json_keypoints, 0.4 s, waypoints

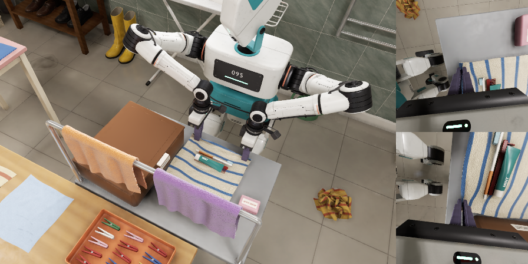R 333 -74 14, 9 0 -100, 100 -1 9, 5. L 336 146 15, 9 0 -100, 100 0 9, 5. Base. Camera 1050 234 1066, -56 -24 -79, -44 90 4
{"right": {"points": [322.5, -73.4, 134.0, 320.8, -73.5, 13.4, 345.5, -73.6, 15.6]}, "left": {"points": [324.9, 145.4, 134.1, 348.2, 145.5, 15.8, 323.1, 145.5, 13.5]}, "base": [0.0, 0.0, 0.000]}

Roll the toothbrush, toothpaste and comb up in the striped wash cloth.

{"right": {"points": [323.7, -74.4, 133.2, 323.0, -74.4, 12.8, 342.9, -74.6, 14.4]}, "left": {"points": [326.3, 146.0, 134.2, 348.3, 146.4, 15.7, 323.9, 146.5, 13.6]}, "base": [-0.2, 0.0, 0.000]}
